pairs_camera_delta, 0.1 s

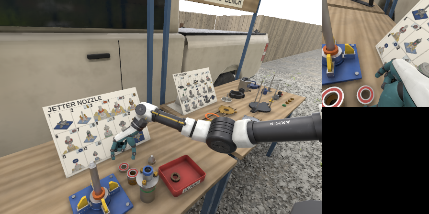R -163 216 680, -2 99 10, -100 -1 -9, 46, tips 15 6 124, 15 88 126, 7 44 74, -10 40 66, -21 39 59. Base. Camera 1377, 5 -88 -47

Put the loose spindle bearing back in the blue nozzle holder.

position x=-1 y=+20 z=+1 grip=-6 thumb thumb_x=+0 thumb_y=+4 thumb_z=+0 index index_x=+0 index_y=-4 index_z=+0 middle middle_x=+0 middle_y=+0 middle_z=+0 ring ring_x=+0 ring_y=+0 ring_z=+0 little little_x=+0 little_y=+0 little_z=+0 | base forward=+0 left=+0 turn_left=+0.0
